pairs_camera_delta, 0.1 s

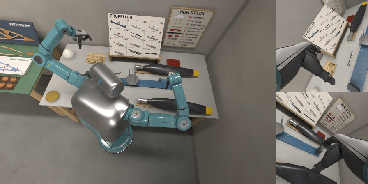R 235 -76 1011, -5 47 88, 32 -83 46, 96, tips 15 -12 123, 21 106 124, 4 106 125. L -417 -387 1033, -4 47 88, -55 73 -41, 72, tips 15 12 123, 15 -105 124, 6 -44 74. Base. Camera 1199, 4 -47 -88

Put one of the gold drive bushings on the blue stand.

R: position x=+0 y=+0 z=+0 | L: position x=-4 y=-2 z=+10 rotation rx=+0.0 ry=-0.2 rz=-0.4 grip=-4 thumb thumb_x=+0 thumb_y=-2 thumb_z=+1 index index_x=+0 index_y=+7 index_z=+2 middle middle_x=+0 middle_y=+0 middle_z=+0 | base forward=+0 left=+0 turn_left=+0.0
